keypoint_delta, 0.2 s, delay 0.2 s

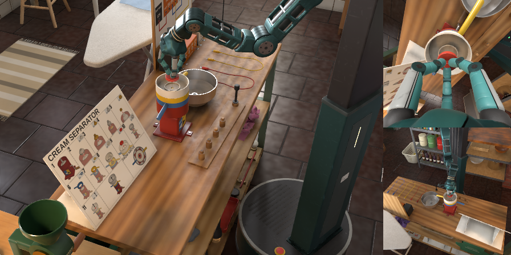R -58 1011 1494, -5 100 1, 94 5 -35, 8, tips 0 -12 152, 11 6 152, -11 6 152. Base. Camera 1290, 1 65 76, 100 -1 0

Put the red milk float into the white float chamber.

R500530500508501497493500502t500511495i487493493m513493493 B500500500
